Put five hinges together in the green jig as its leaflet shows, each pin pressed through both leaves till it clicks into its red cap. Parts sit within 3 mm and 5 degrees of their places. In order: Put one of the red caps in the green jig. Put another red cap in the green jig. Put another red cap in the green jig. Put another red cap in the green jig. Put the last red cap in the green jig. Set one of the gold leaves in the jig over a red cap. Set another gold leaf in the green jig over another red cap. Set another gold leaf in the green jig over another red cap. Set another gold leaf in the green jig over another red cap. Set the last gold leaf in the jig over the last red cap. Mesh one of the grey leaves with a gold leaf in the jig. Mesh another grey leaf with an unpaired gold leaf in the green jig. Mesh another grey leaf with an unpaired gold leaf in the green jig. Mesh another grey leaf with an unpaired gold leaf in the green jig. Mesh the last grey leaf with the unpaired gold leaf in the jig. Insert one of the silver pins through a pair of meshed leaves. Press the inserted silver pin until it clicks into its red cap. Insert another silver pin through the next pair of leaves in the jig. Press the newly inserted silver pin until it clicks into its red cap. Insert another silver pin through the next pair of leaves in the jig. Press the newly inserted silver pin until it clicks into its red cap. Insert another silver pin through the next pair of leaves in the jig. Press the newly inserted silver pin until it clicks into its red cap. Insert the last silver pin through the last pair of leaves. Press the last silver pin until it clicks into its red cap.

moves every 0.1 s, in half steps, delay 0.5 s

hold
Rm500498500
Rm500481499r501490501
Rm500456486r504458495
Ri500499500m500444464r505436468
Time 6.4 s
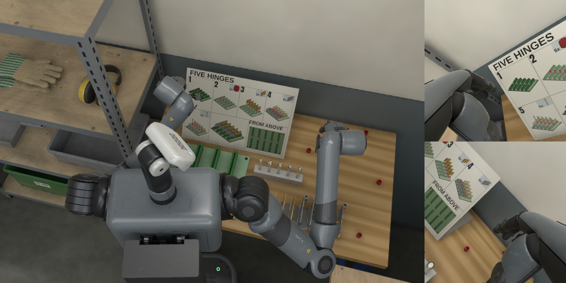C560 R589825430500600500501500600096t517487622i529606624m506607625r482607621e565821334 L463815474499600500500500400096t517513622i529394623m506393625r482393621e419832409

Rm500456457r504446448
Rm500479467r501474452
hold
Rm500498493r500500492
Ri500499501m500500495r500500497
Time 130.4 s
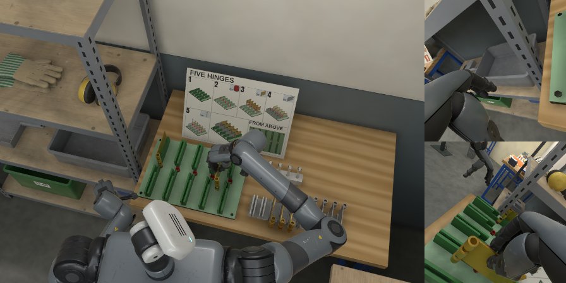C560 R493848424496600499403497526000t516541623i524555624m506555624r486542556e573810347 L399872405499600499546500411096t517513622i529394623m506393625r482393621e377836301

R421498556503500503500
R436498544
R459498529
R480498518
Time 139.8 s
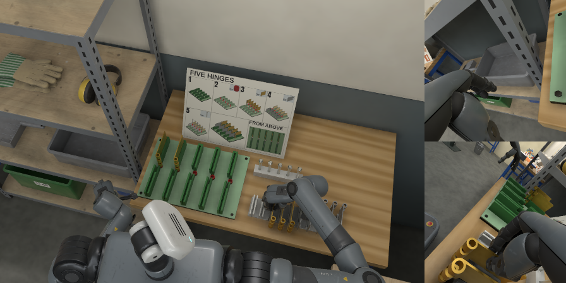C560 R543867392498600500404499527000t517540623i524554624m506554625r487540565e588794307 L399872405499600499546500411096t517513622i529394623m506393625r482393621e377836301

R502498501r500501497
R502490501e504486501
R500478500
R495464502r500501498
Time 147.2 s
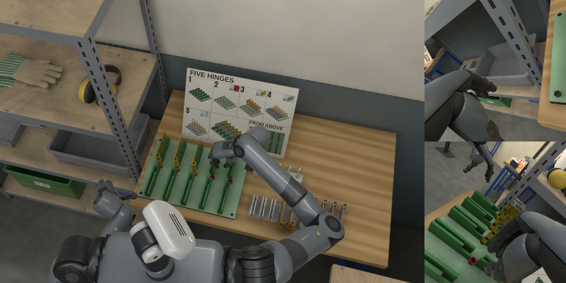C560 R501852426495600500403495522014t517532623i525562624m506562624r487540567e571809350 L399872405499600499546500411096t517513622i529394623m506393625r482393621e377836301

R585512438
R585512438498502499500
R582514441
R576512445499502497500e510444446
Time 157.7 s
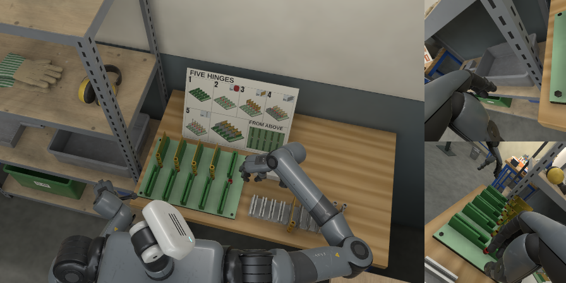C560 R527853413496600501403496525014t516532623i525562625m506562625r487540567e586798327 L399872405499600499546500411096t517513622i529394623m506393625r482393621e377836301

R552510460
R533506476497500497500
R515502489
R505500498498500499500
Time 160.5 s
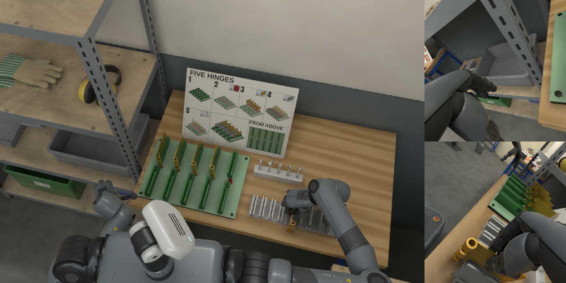C560 R560867388499600500404499527000t517539624i524555625m506556625r487540567e590785304 L399872405499600499546500411096t517513622i529394623m506393625r482393621e377836301

R481452510r500500497
R457454524
R432464538501498503500
R418466548m500487493r500501498
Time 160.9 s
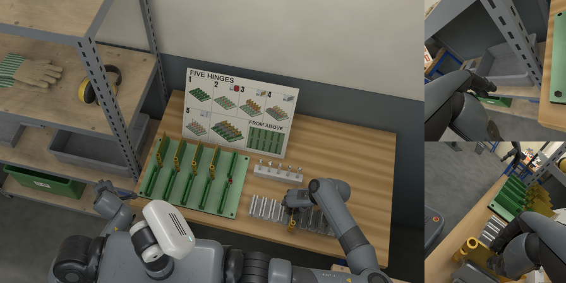C560 R560865388499600500404499527000t516541623i524554625m506554624r487540563e590785303 L399872405499600499546500411096t517513622i529394623m506393625r482393621e377836301

R412464552
R412466557501498503500
R415470560r500501498
R421476568501498503500
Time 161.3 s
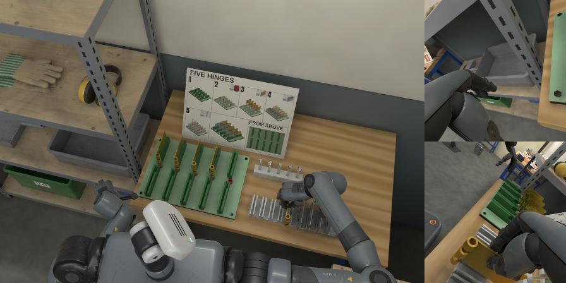C560 R553856392499600500404499527000t516541623i524554625m506554624r487540560e590781305 L399872405499600499546500411096t517513622i529394623m506393625r482393621e377836301

R427484579501498503500
R433490586500498504500
R439496588
R441498582503500503500
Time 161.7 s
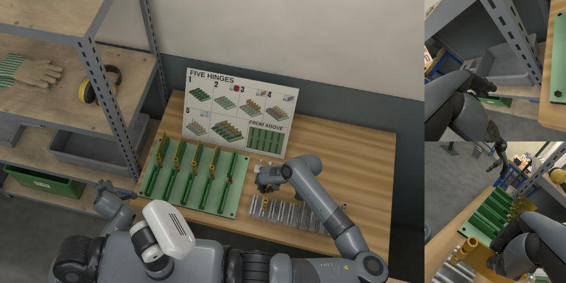C560 R534849404497600500403497525000t516541623i524554625m506554624r487541558e589789316 L399872405499600499546500411096t517513622i529394623m506393625r482393621e377836301

R443498571
R456496548502500501500e468504552
R473496526e482498532
R489498511502500501500
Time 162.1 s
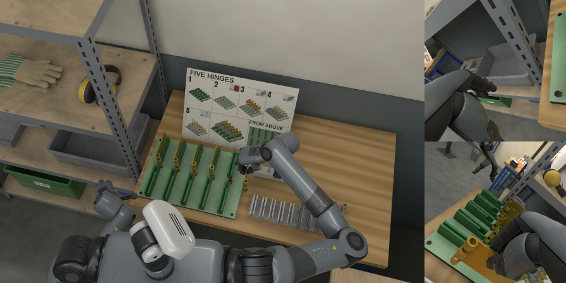C560 R520847419495600499403495524000t516541623i524554625m506554624r487542557e583800336 L399872405499600499546500411096t517513622i529394623m506393625r482393621e377836301

hold
hold
hold
R500510500
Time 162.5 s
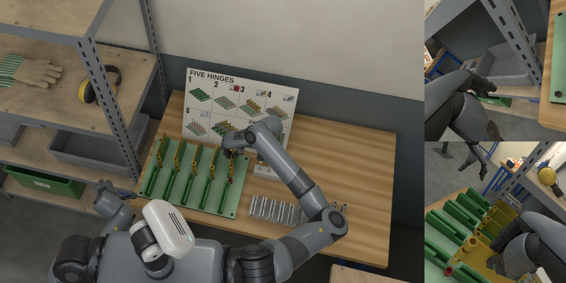C560 R507846435494600499403494523000t516541623i524554625m506554624r487542557e573804352 L399872405499600499546500411096t517513622i529394623m506393625r482393621e377836301

R503522499500502500500
R504534500498502499500
R506538500498502499500
R504534500
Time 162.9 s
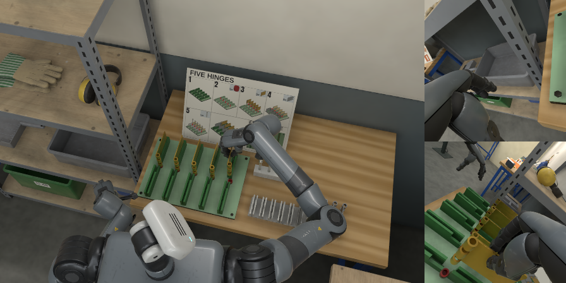C560 R506847436494600500403494523000t516541623i524554625m506554624r487542557e572804354 L399872405499600499546500411096t517513622i529394623m506393625r482393621e377836301

R502524501
R499518502
R500518504
R502520505
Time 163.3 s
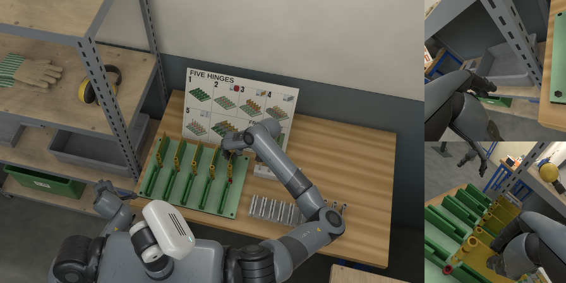C560 R507851436494600500403494524000t516541623i524554625m506554624r487542557e572805353 L399872405499600499546500411096t517513622i529394623m506393625r482393621e377836301

R501520503
R500518500
R499514497
R499506497
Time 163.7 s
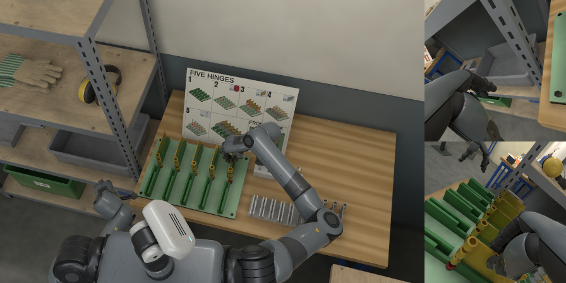C560 R507858436494600499403494524000t516541623i524554625m506554624r487542557e571808353 L399872405499600499546500411096t517513622i529394623m506393625r482393621e377836301

hold
hold
R500502500t502513495i499492497m500493497
Rt500499500i500499500m500499500
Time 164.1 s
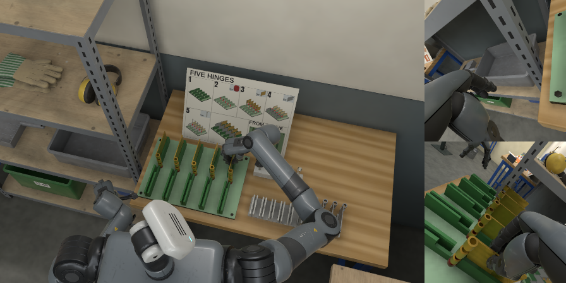C560 R508863437494600499403495524000t516541623i524554625m506554624r487542557e569809353 L399872405499600499546500411096t517513622i529394623m506393625r482393621e377836301

Ri500501500m500501500
Rt500499500i500502500m500502500
Rt500499500i500502500m500502500
Rt500498500i500503500m500503500
Rt500493500i501506500m500506500r500499504
Rr500498506
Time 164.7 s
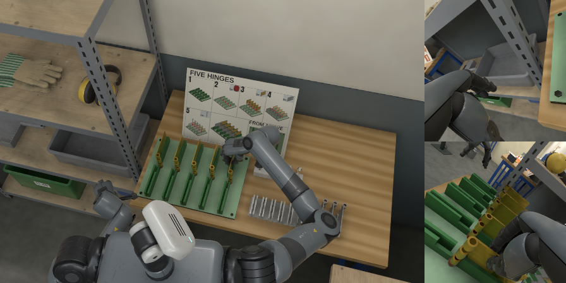C560 R507863437494600499403494524000t516539623i524555625m506555625r487542557e569810353 L399872405499600499546500411096t517513622i529394623m506393625r482393621e377836301

Rt501496500r500499508
hold
Rr500500504
hold
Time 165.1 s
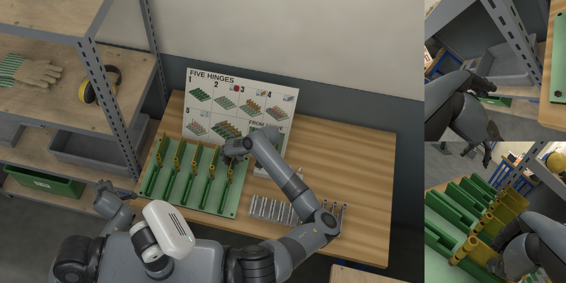C560 R508864437494600499403495524004t516537623i524558625m506557625r487542557e569810353 L399872405499600499546500411096t517513622i529394623m506393625r482393621e377836301

hold
R500490500r500500501
R501478498
R503466497
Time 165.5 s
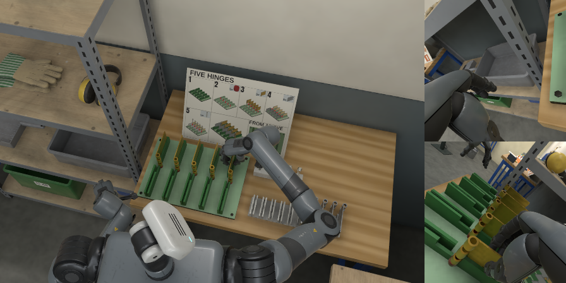C560 R508864437494600499403495524014t517532623i525562625m506562625r487541565e569810353 L399872405499600499546500411096t517513622i529394623m506393625r482393621e377836301

R512458492
R531460475
R552470458499502497500
R567484446
R576494439e547468432
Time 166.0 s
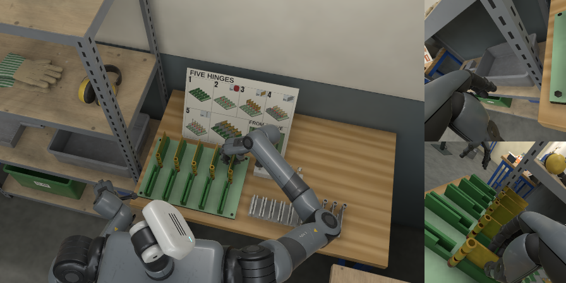C560 R508861436494600499403494524014t517532623i525562625m506562625r487540566e570809353 L399872405499600499546500411096t517513622i529394623m506393625r482393621e377836301

R579500438500500500500
R579502438
R577504437499500497500
R576506439
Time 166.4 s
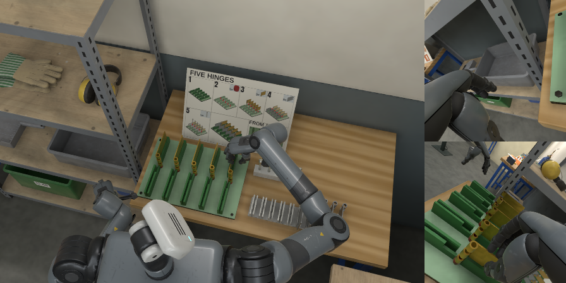C560 R512854433495600500403495524014t517532623i525562625m506562625r487540567e576805347 L399872405499600499546500411096t517513622i529394623m506393625r482393621e377836301

R579510438
R579512438499502497500
R578514440
R578514442
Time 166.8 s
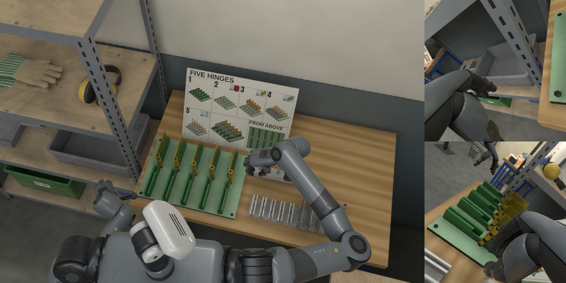C560 R531852418495600500403496526014t517532623i525562625m506562625r487540567e585798331 L399872405499600499546500411096t517513622i529394623m506393625r482393621e377836301

R572512446
R561512452499500497500
R543508465e500472477
R527504478e501478487
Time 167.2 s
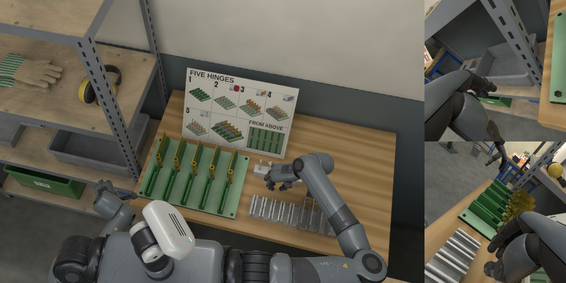C560 R549854404497600500404497527014t517532623i525562625m506562625r487540567e590788316 L399872405499600499546500411096t517513622i529394623m506393625r482393621e377836301

R514502490
hold
hold
hold
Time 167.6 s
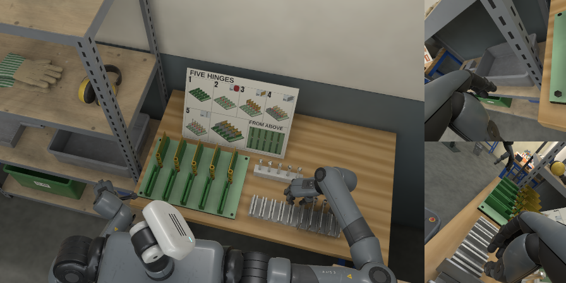C560 R565857392498600501404498527014t517532623i525562625m506562625r487540567e590780306 L399872405499600499546500411096t517513622i529394623m506393625r482393621e377836301

R501510498
R503520497
R504530500
R504534500
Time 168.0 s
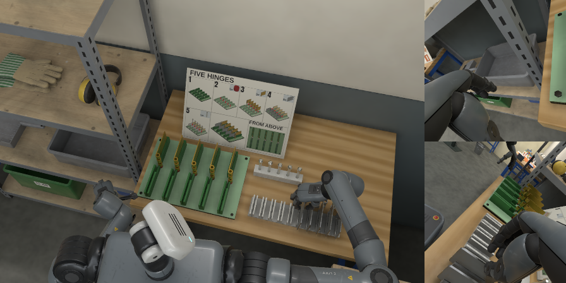C560 R568858389499600500404499527014t517532623i525562625m506562625r487540567e590777304 L399872405499600499546500411096t517513622i529394623m506393625r482393621e377836301

R503530499
R500522500
R498512499
hold
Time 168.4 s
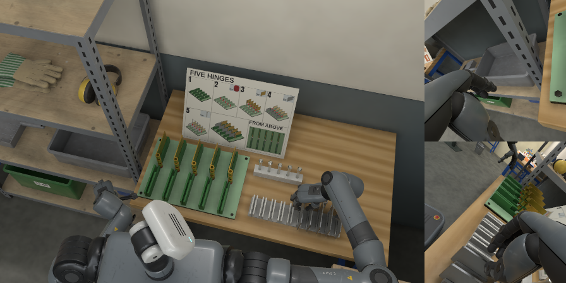C560 R569860389499600500404499527014t517532623i525562625m506562625r487540567e590779305 L399872405499600499546500411096t517513622i529394623m506393625r482393621e377836301

Rt500499501
Rt500501501i500496500m500497500
Rt500504501i499493500m500495500
Rt500506500m500494500
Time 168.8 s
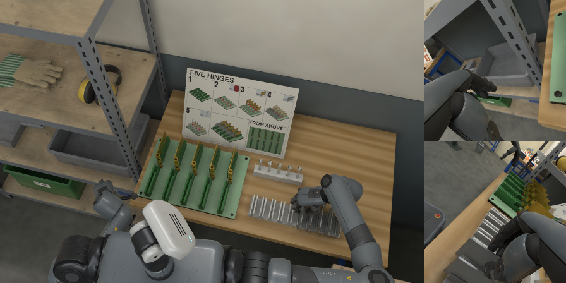C560 R569866389499600500404499527014t517532623i525562625m506562625r487540567e590784305 L399872405499600499546500411096t517513622i529394623m506393625r482393621e377836301

R500500500t500507499i499493499m500494499
Rt500507499i499494499m500494499
Rt500503499i500498499m500499499
Rt501510496i499494497m500496497r500500499
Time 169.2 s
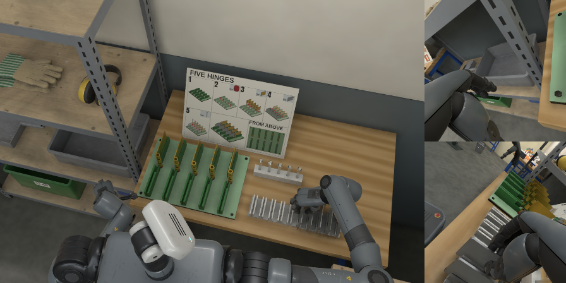C560 R569867389499600500404499527012t517532624i525561625m506561625r487540567e590784305 L399872405499600499546500411096t517513622i529394623m506393625r482393621e377836301

Rt502521491i499489495m500491495r500500497
Rt504527487i499485493m500487493
R500496500i499485494r500500497
R500488500t504525488r500500497
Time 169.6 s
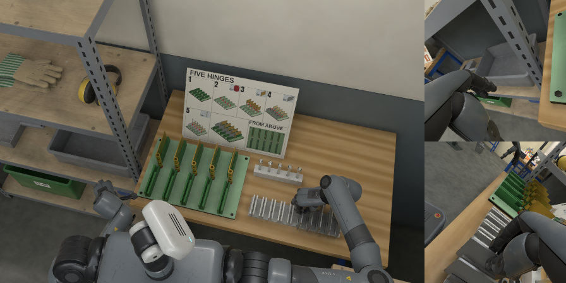C560 R569867389499600500404499527000t517538624i524555625m506555625r487540567e590784305 L399872405499600499546500411096t517513622i529394623m506393625r482393621e377836301

R498476499r500500497
R491464501r500500497
R480454503
R453458510r500501497e503470503
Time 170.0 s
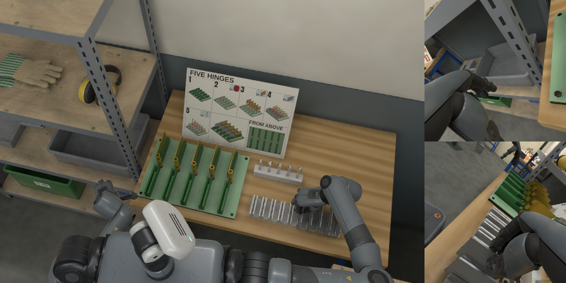C560 R569867389499600500404499527000t517541623i524555624m506555624r487540564e590784305 L399872405499600499546500411096t517513622i529394623m506393625r482393621e377836301

R425468517e504480512
R409470521e502496518 Le500500500
R402468523501500503500i499485493r500501498e500508522
R400470522e499514530
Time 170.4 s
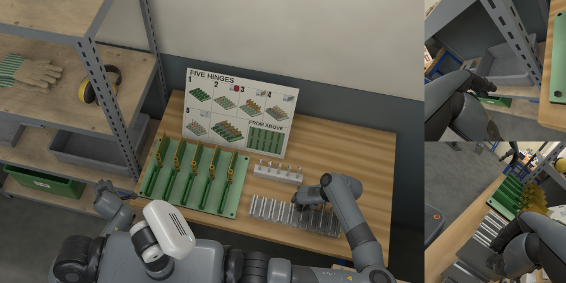C560 R568861389499600500404499527000t517541623i524554625m506554624r487540560e590781305 L399872405499600499546500411096t517513622i529394623m506393625r482393621e377836301

R400474520501500503500e498526533
R397476523e497534542
R397480523501500503500
R395484522
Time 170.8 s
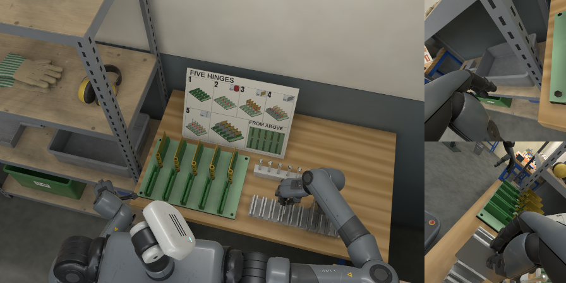C560 R551854393499600500404499527000t517541623i524555625m506554624r487541558e591777307 L399871405499600499546500411096t517513622i529394623m506393625r482393621e377837301

R395488522501500503500
R395492522
R397496523501498503500
R397498523
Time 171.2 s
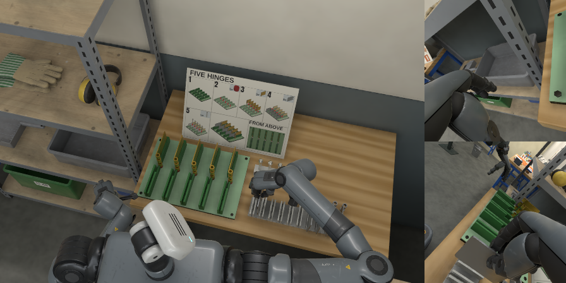C560 R529849398498600500404498527000t517541623i524554625m506554624r487542557e591783314 L399872405499600499546500411096t517513622i529394623m506393625r482393621e377836301

R395498524
R395498524503500503500
R395498524
R395500522
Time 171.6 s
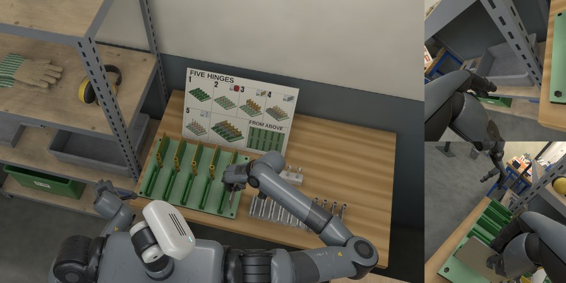C560 R506846403497600500404497526000t517541623i524554625m506554624r487542557e587795327 L399872405499600499546500411096t517513622i529394623m506393625r482393621e377836301

R397500523
R397500523501500503500
R397498523
R397498523501500503500
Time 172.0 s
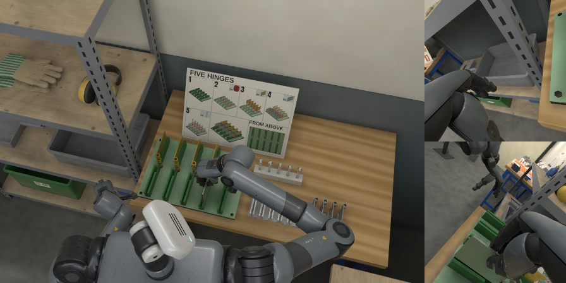C560 R482846408495600500403495525000t517541623i524554625m506554624r487542557e577806344 L399872405499600499546500411096t517513622i529394623m506393625r482393621e377836301

R396500525
R402500523503500503500
R413498521
R439498515501500503500
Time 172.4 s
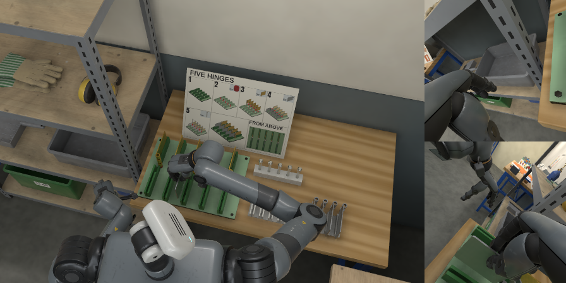C560 R462846413495600500403495525000t517541623i524554625m506554624r487542557e561813359 L399872405499600499546500411096t517513622i529394623m506393625r482393621e377836301

R464500510
R486500503
R497498501
hold
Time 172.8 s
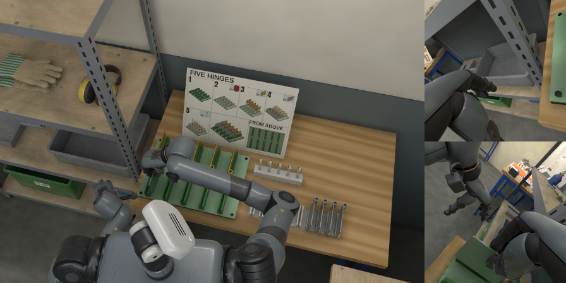C560 R437846418494600501403494524000t517541623i524554625m506554624r487542557e543814371 L399872405499600499546500411096t517513622i529394623m506393625r482393621e377836301

hold
R504508506
R507520511
R510532514
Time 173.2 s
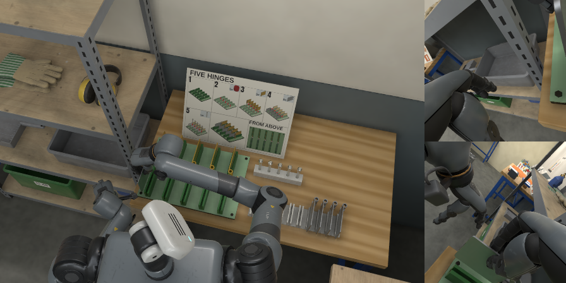C560 R429846420493600501403493524000t517541623i524554625m506554624r487542557e535814374 L399872405499600499546500411096t517513622i529394623m506393625r482393621e377836301

R511538517500498500500
R507534511
R501528503
R500526500
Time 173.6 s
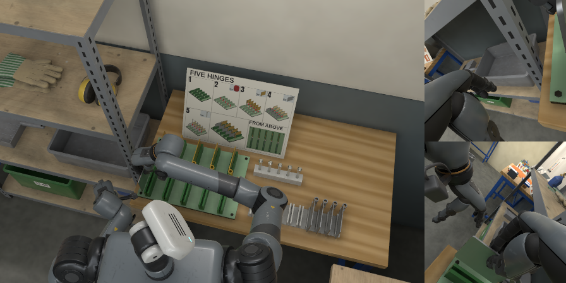C560 R430848421493600501403493524000t517541623i524554625m506554624r487542557e535814374 L399872405499600499546500411096t517513622i529394623m506393625r482393621e377836301

R502526501
R501526503
R502526505
R505516510
